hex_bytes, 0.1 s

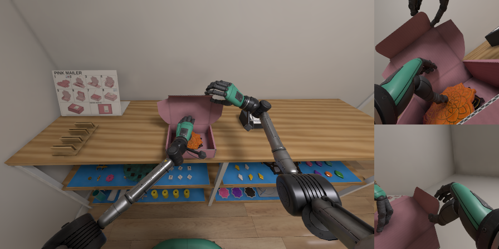R 106 281 505, -80 26 53, -47 -83 -29, 49, tips 15 15 124, 21 79 125, 4 80 125, -13 79 121, -28 81 109. L 21 467 483, 17 67 72, -17 74 -65, 86, tips 17 2 124, 21 -99 126, 4 -98 126, -12 -98 122, -28 -99 105. Base. Head 0 37. Camera 547, 0 67 74, 100 0 0

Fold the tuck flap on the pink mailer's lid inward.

78F7836F980D8078168F38038657F48007CD8008007E38008008008008008008008008008008008008000007F87F37FF800800800800800800800800800800800800800800800800800
